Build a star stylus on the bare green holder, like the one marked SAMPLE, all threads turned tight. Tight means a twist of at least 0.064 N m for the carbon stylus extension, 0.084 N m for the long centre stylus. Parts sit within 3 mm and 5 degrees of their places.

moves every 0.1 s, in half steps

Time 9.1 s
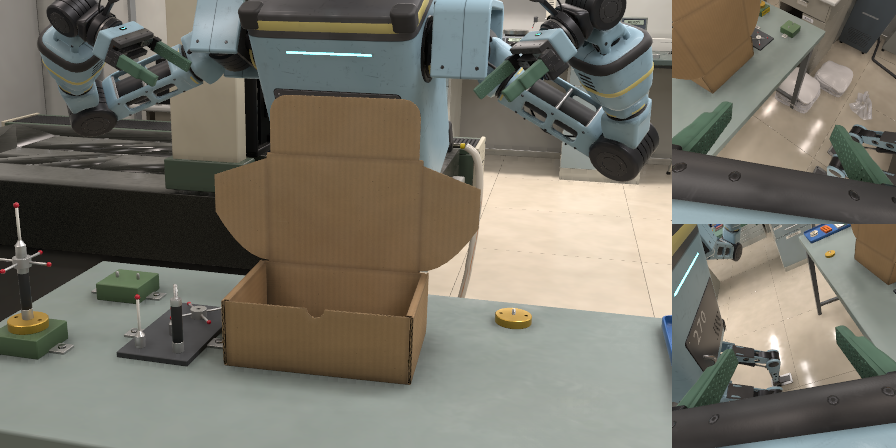C517 R429545628584548477467512406110e370570697 L561548578425563480482509598110e631575622

hold
B504502502
B513508507
B524516515
B535523521
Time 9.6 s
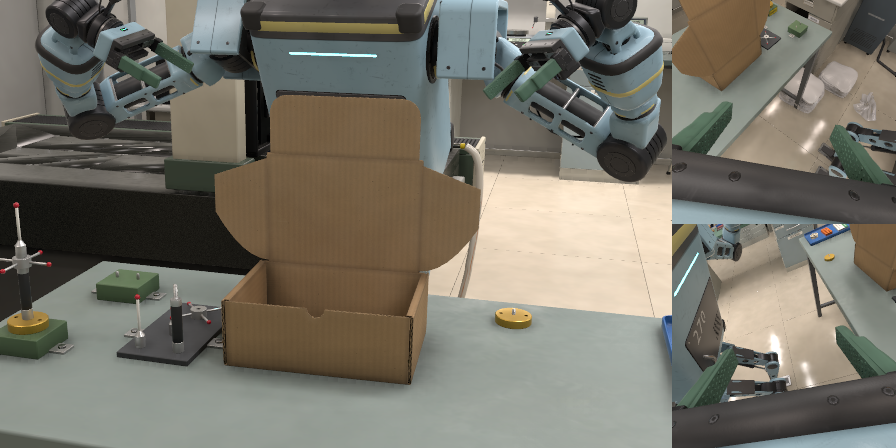C517 R432545618585548479470512405110e372570688 L566547572426563477479510597110e634575619

B544528526
B549532529
B550533530
B548531528
B542528525
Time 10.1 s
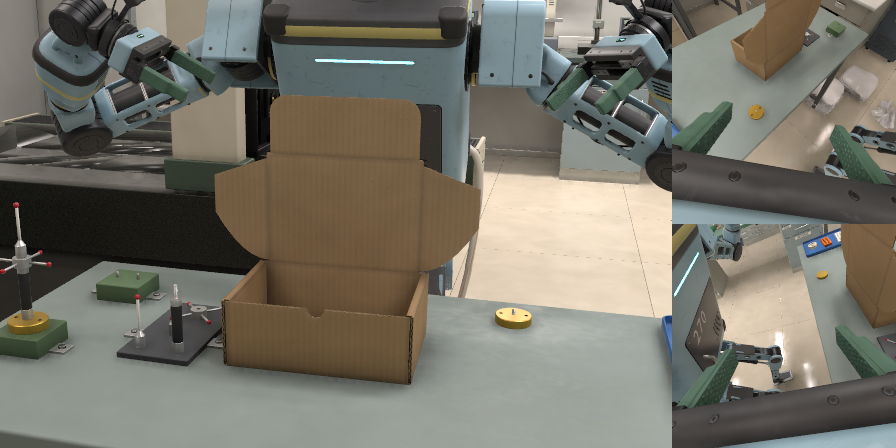C517 R449545579587548488480513403110e381570644 L587548547429563470468509594110e649575603

B535523521
B524516515
B512508508
hold
hold
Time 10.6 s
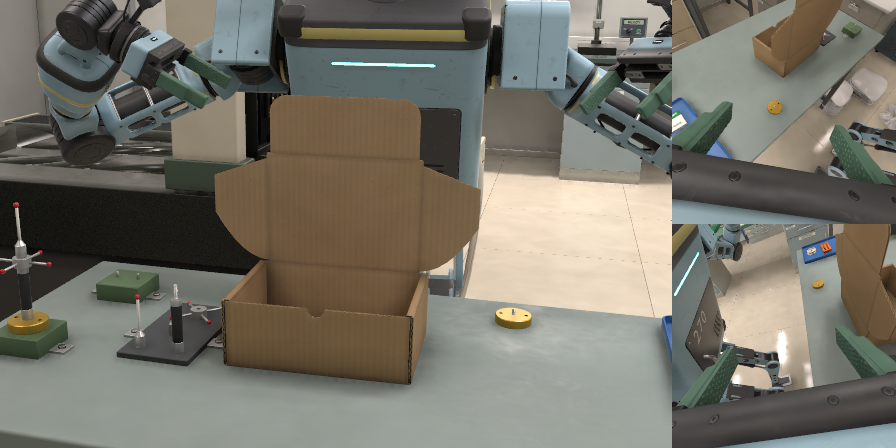C517 R456545567587548492484513402110e387570624 L595548540430563467465509593110e657575596

hold
hold
hold
hold
hold
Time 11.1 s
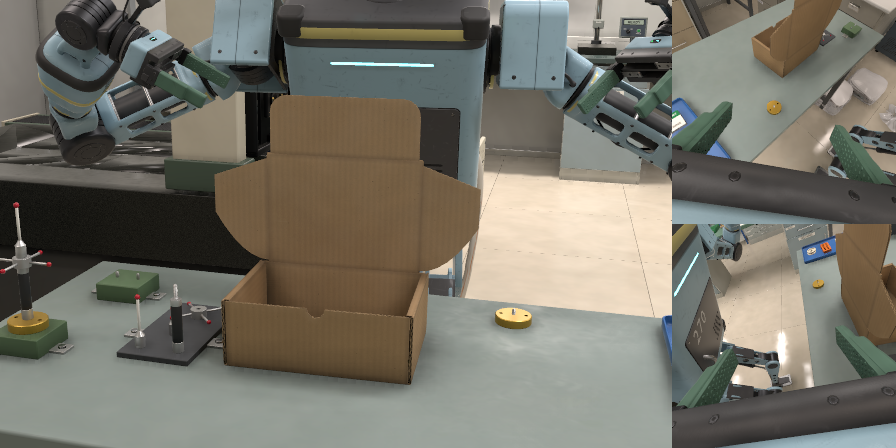C517 R456545567587548492484512402110e386570624 L595548540430563467465509593110e656575596

R522512495500504503465
R549524488502508507500
R568534484504512508500
R581540481502516510500
R588544479502516510500
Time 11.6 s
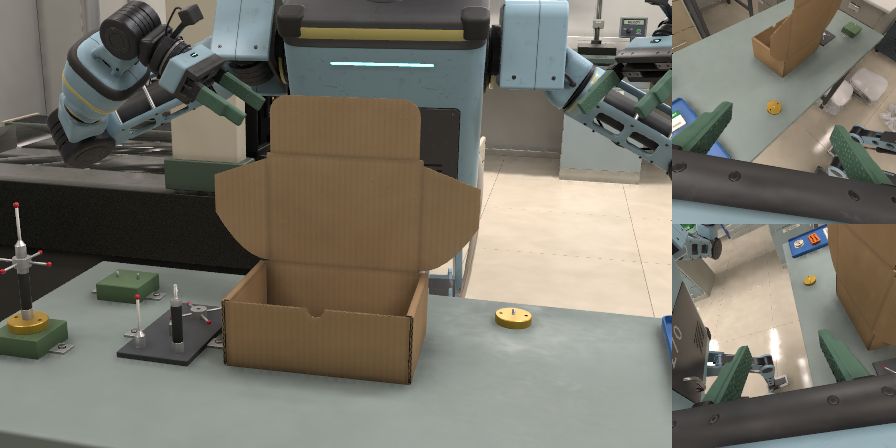C517 R472554563582554484473513404075e387570620 L595548540430563467465509593110e657575596

R588544479502516510500
R590544479502518510500e533524432
R590544479501520508500e547532425
R590546476502520507500
R588546472502518507500
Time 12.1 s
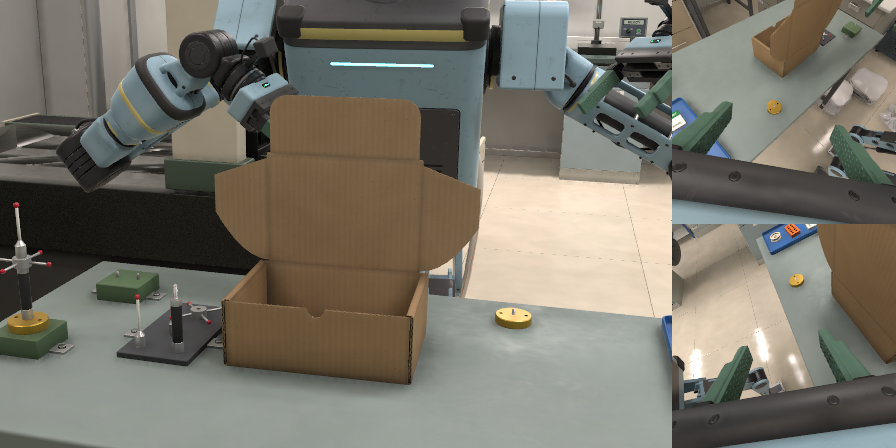C517 R496566557574561473457512410075e398577601 L595548540430563467465509593110e657575596

R590546470501518508500
R588546469501520508500
R586546465499520507500
R584546461499520507500
R581544458501522506500
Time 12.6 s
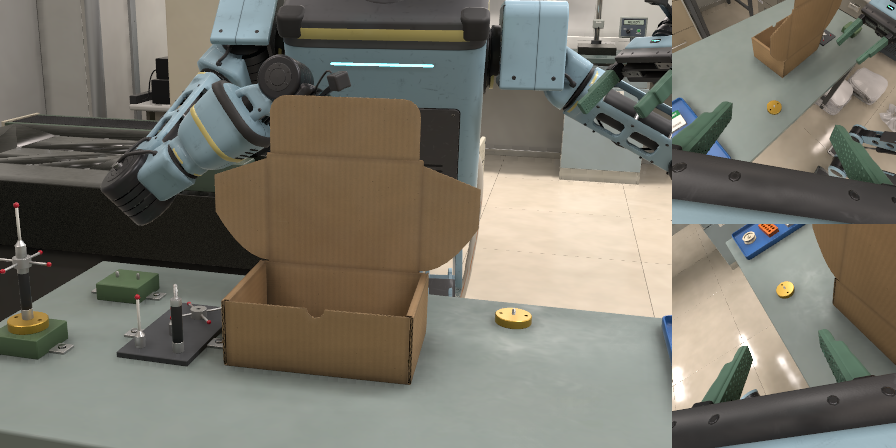C517 R520579548564566461442509419075e421586583 L595548540430563467465509593110e657575596

R581546456499522504500
R579546452498520506500
R576546449498520506500
R576544446497520503500
R574546445497520503500
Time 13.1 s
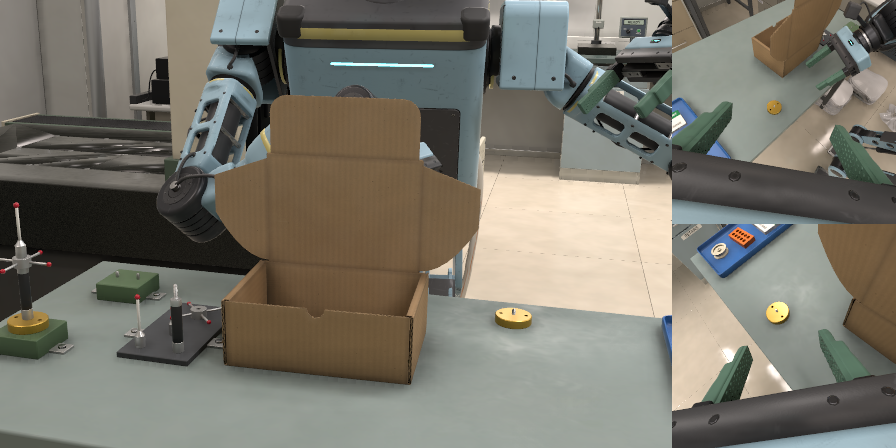C517 R541591534553568449428505431075e444591576 L595548540430563467465509593110e657575596

R573546446497520503500
R572544448496520502500
R567542451496518502500e566490490
R558540455496516502500e549468473
R549536460496514502500e534452463
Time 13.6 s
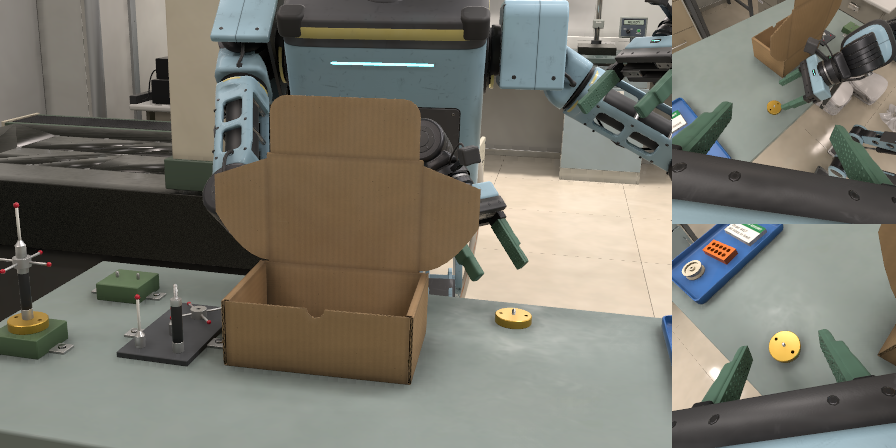C517 R559602521543567439417501444075e463588572 L595548540430563467465509593110e656575596

R538532467497512500500e527450465
R528528476497508500500e517460473
R516526487497506500500e513474482
R505516494e505486491
R501504498e500494497
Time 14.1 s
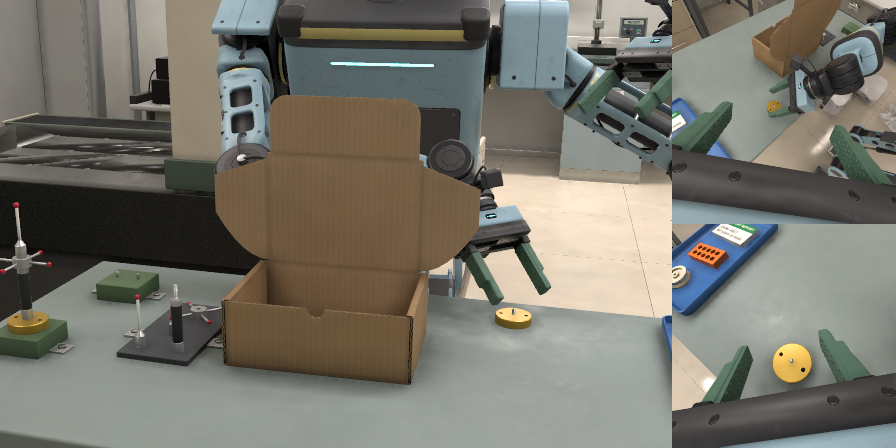C517 R564608517538566435414500449075e468579565 L595547540430563467465509593110e657575596

hold
hold
R497514500e496498499
R496528499e494496498
R494532501e493496496
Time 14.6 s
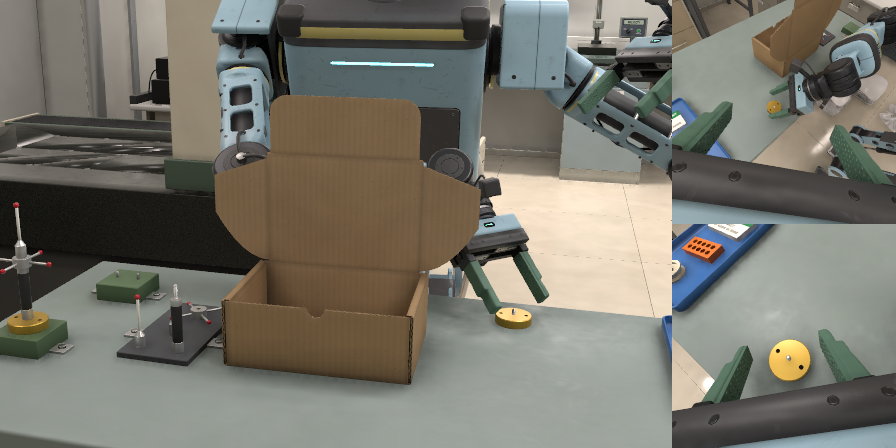C517 R563612517538566435414500449075e467579565 L595548540430563467465509593110e656575596

R494528501501500498500e493496496
R497520500e497496497
R500512500e500496497
R500506500
hold
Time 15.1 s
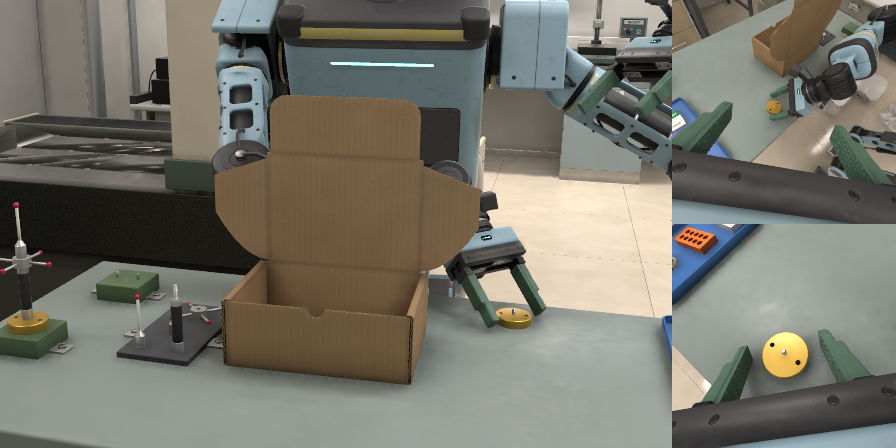C517 R563616517539566436414501449075e466578564 L595548540430563467465509593110e656575596

hold
hold
R500500500500500500465
hold
hold
hold
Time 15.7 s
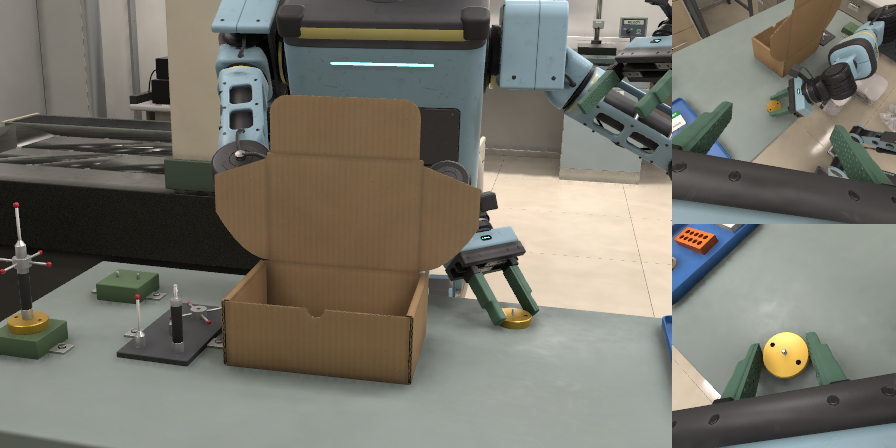C517 R563616517539566436414501449049e466578564 L595548540430563467465509593110e656575596

hold
hold
R492490504
R477472509
R455462517
R427470525
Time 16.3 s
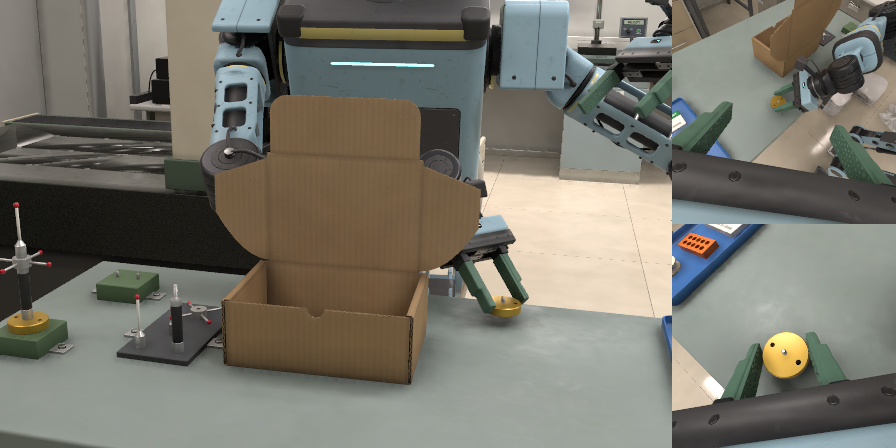C517 R558611519539566436414501449049e460577564 L595548540430563467465509593110e656575596

R406480531e407496506
R398490535500502500500e400494513
R398494535
R398494535
R398494535e398490538
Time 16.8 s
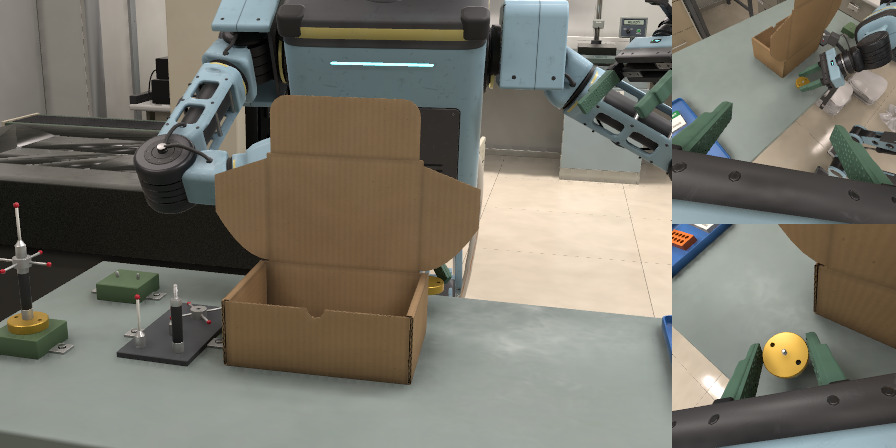C517 R531608529538566435414501450049e433576569 L595548540430563467465509593110e656575596

R398494535e399484543
R397494534e397480552
R395496532e396476562
R395494527e400468570
R394494524e404460578
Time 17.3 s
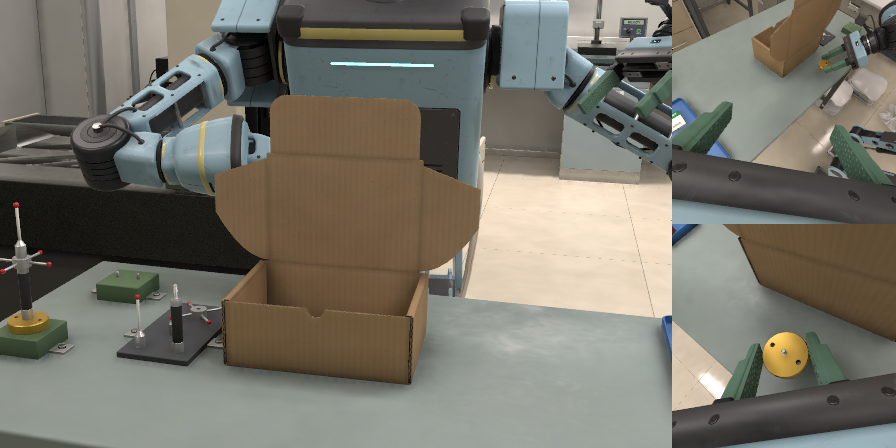C517 R502606538538566435414501450049e406570585 L595548540430563467465509593110e656575596

R394494518e409452588
R392494511e418446596
R392492504e427440598
R392494501e441440596
R391494500e452440598
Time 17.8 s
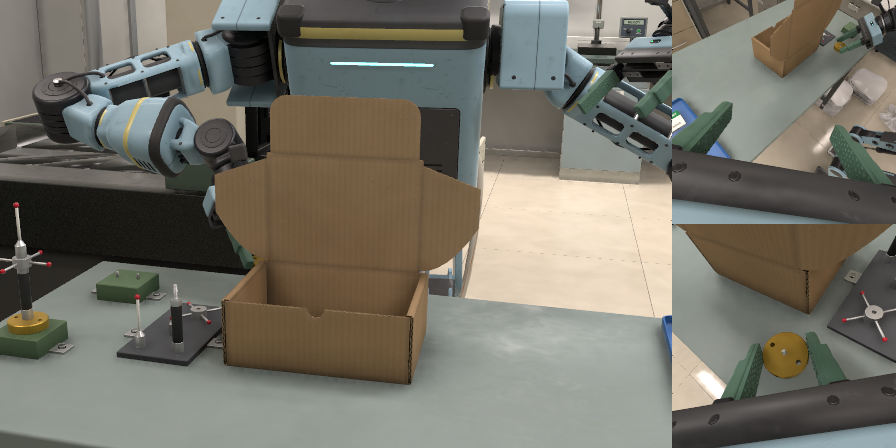C517 R473604541539566435414501450049e384555610 L595548540430563467465509593110e656576596

R390494497e463440594
R392494499
R391494500
R396494500
R405496499
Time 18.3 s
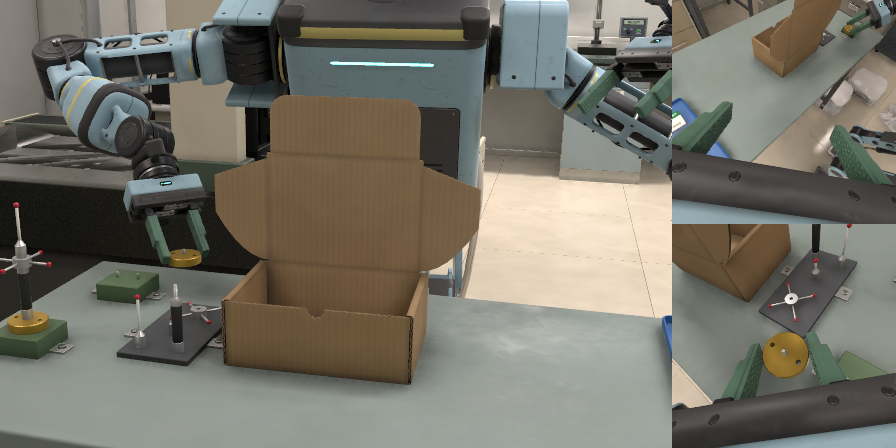C517 R444602541538566435413501450049e378542634 L595548540430563467465509593110e656575596

R416498498
R429500498
R446508499
R463516501
R479516501
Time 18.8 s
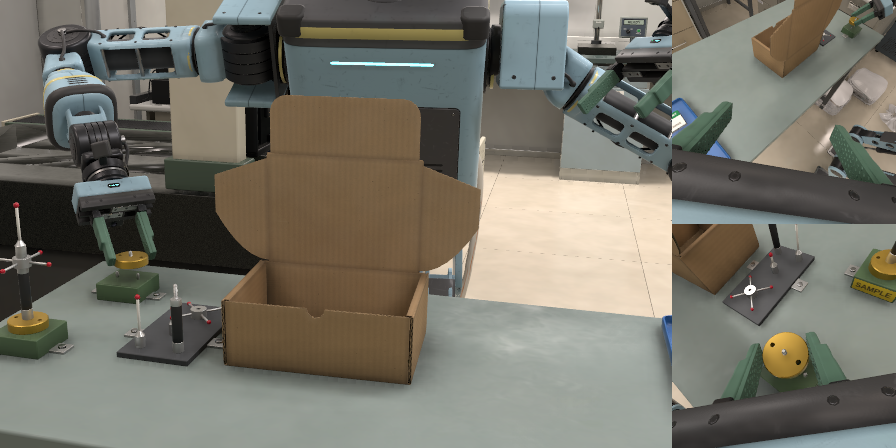C517 R426603541538565435413501450049e378539642 L595548540430563467465509593110e656575596

hold
R500502500
hold
hold
R502504504
R501508508500498497500
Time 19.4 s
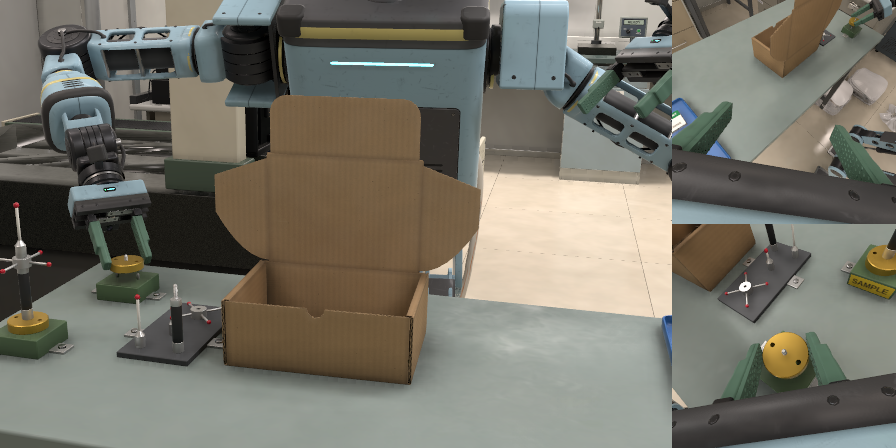C517 R425605541538565435413501450049e378539642 L595548540430563467465509593110e656575596

R501512506
R499514502498500499500
R500516500
R500518500
R500522500
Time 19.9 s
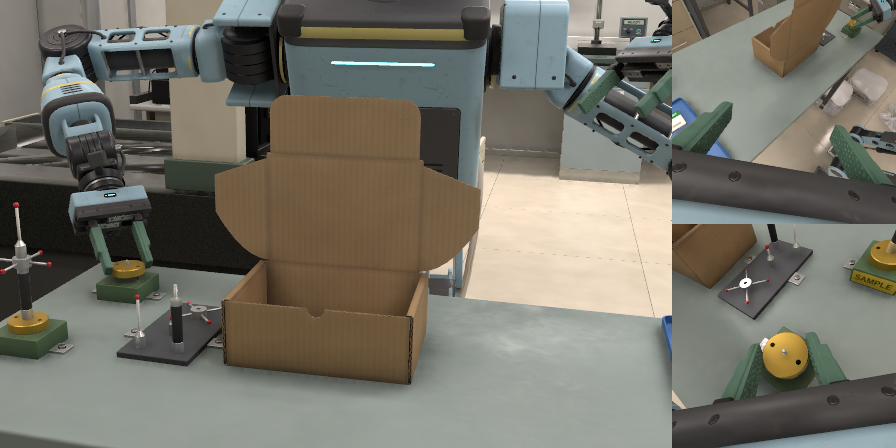C517 R425607542539563433413501450049e378539642 L595547540430563467465510593110e656575596

R500526500
hold
hold
hold
R499514502504500501500
R499506502503500500500
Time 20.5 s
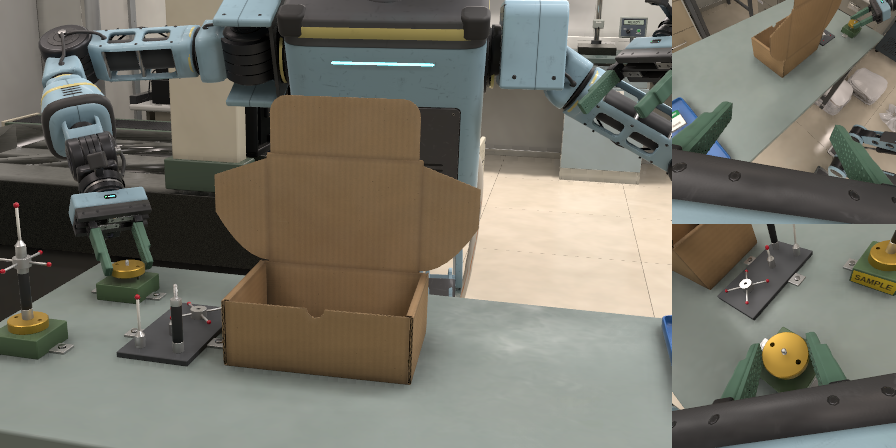C517 R425607541539563433413501450049e378539642 L595548540430563467465509593110e656575596

R500498500500500500500
R500490500
R500486500
R500488500
hold
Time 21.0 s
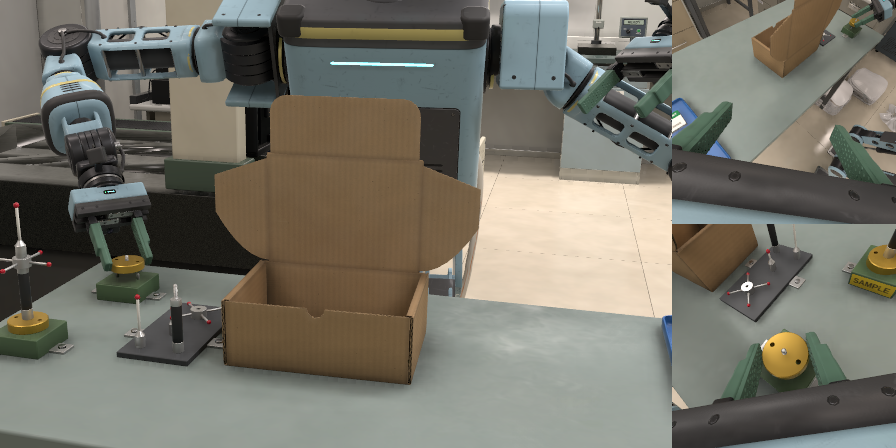C517 R425605542539563433413501450049e378539643 L595547540430563467465509593110e656575596

hold
hold
R500502503497502500500
R499506504494502501500
R499510504
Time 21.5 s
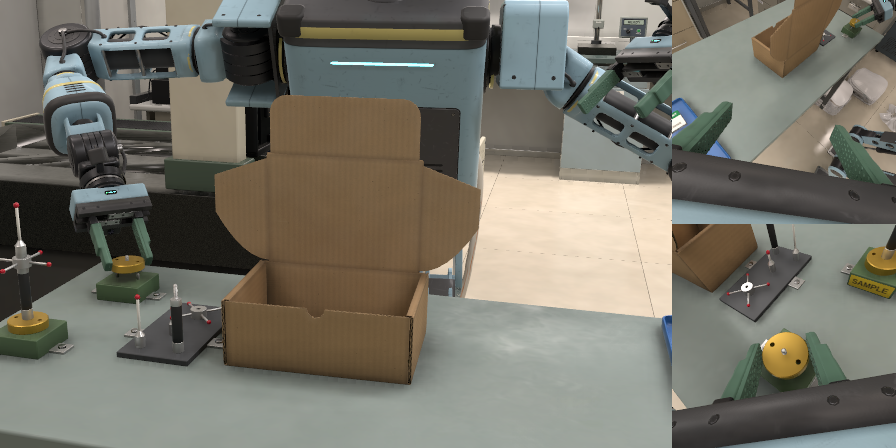C517 R425606542539561431413500451049e378538644 L595548540430563467465509593110e656575596

R499514502498500499500
R500516500
R501516498
R500512500
R500508500
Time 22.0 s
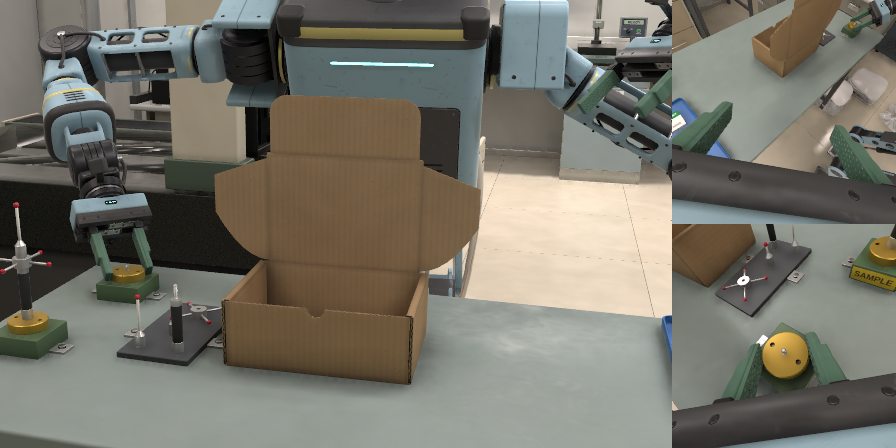C517 R425609542539561431413500451049e378539643 L595548540430563467465509593110e656575596

hold
hold
hold
R500504500500500500516
hold
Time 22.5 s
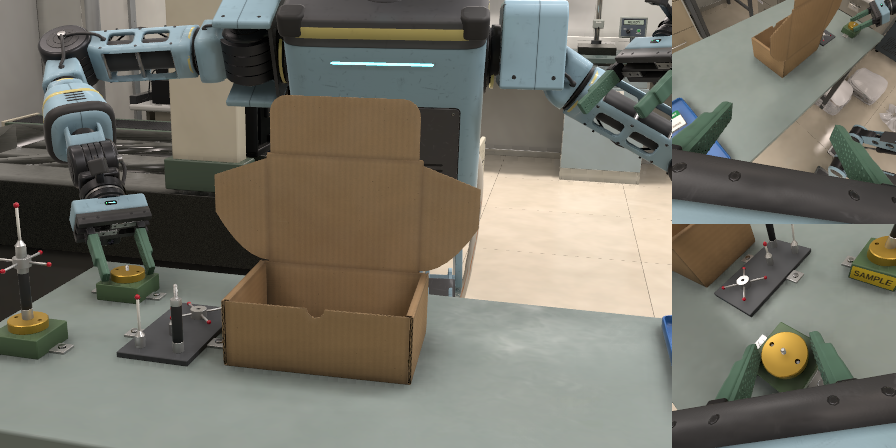C517 R425609542539561431413500451063e378539643 L595548540430563467465509593110e656575596

hold
hold
R504490498502498501500
R505468494502498504500
R511452478503490515500
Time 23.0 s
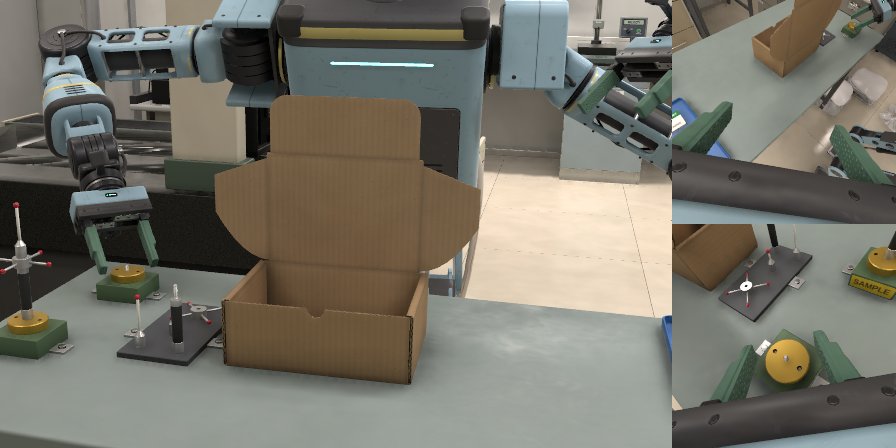C517 R426605541539562432414498449065e378539643 L595548540430563467465509593110e656575596

R523452457507480532500
R532462436510470545500
R537474424510462550500e508512384
R540478421513456550500e519502368
R540478421516454550500e533494361
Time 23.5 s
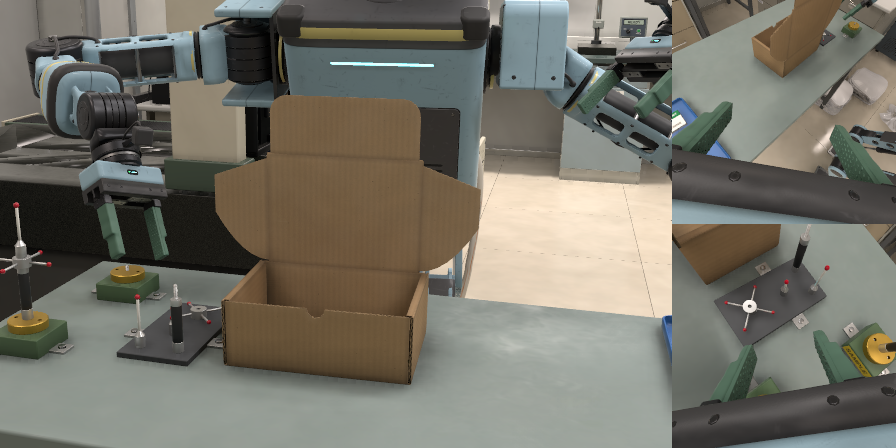C517 R435596522528583451443473422065e380541618 L595548540430563467465509593110e656575596

R540480424518452547500e547488362
R540480424520450542500e561478364
R539478425521448538500
R540478427523446535500
R539478431523448529500
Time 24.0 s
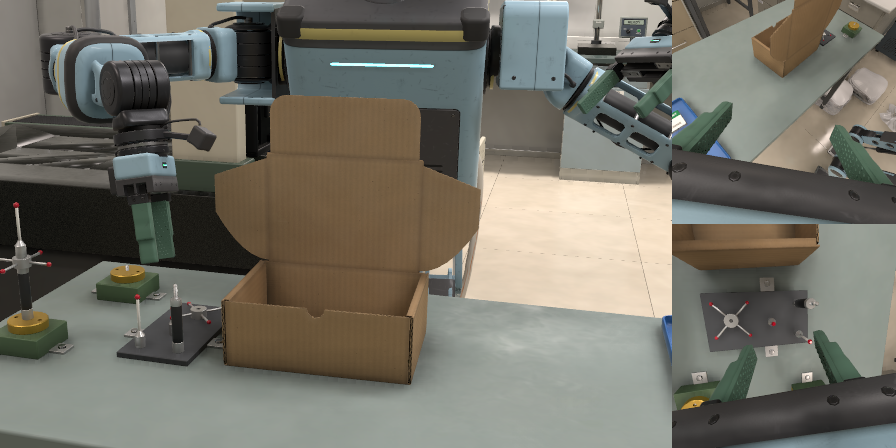C517 R445591501513597480498480402065e398536582 L595547540430563467465509593110e657575596

R534484437522452526500
R528490448519458521500
R522502458518464515500
R512514473514470512500
R506524487509478508500
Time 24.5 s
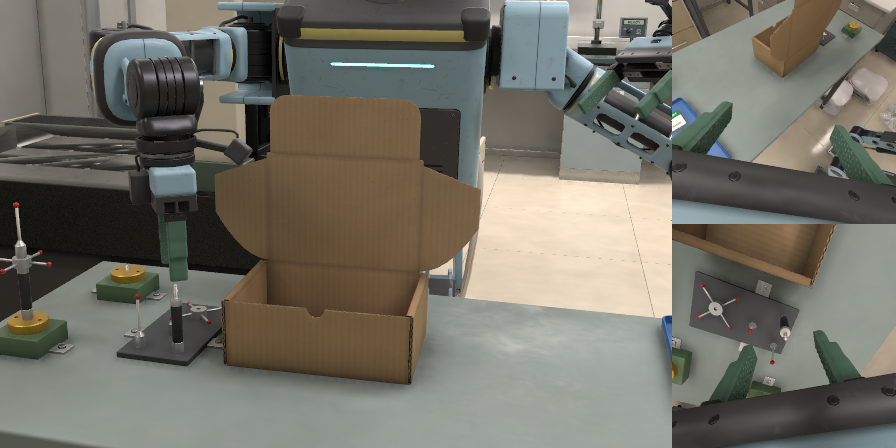C517 R451591490502600499534498406065e422533563 L595548540430563467465509593110e657575596

R501522496505488504500
R498512499
R498504499
R500502500500500500500
R500500500
hold
